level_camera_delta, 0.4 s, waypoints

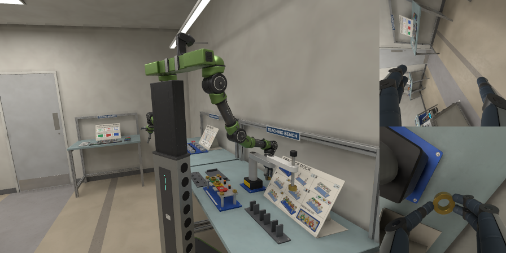R 549 634 1379, 3 100 3, 64 -5 77, 33, tips 0 -24 144, 12 26 146, -12 25 146. L -444 349 1824, -56 58 59, 39 82 -42, 126, tips 0 75 145, 12 -74 147, -12 -74 147. Base. Camera 1522, -1 16 99, 100 6 0

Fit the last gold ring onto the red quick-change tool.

R464450588513485482485t500531486i500472489m500472489 L499500500500500500500 B500500500
